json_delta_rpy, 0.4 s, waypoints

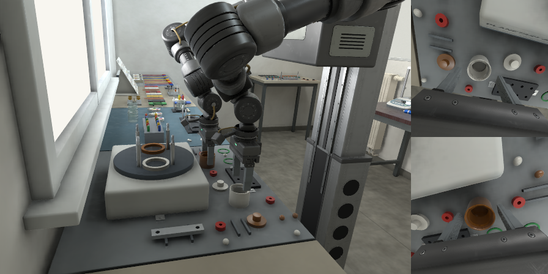R 329 -119 37, 0 0 -100, 2 -100 0, 78. L 289 142 78, 0 0 -100, 3 -100 0, 78. Base. Camera 554 829 454, -21 -92 -33, -98 21 4

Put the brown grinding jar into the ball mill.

{"right": {"position": {"x": 0.0, "y": -0.2, "z": -2.9}, "rotation": {"roll": 0.3, "pitch": -0.2, "yaw": 0.0}}, "left": {"position": {"x": -0.1, "y": 0.1, "z": -0.1}}, "base": {"forward": 0.2, "left": 0.0, "turn_left": 0.0}}
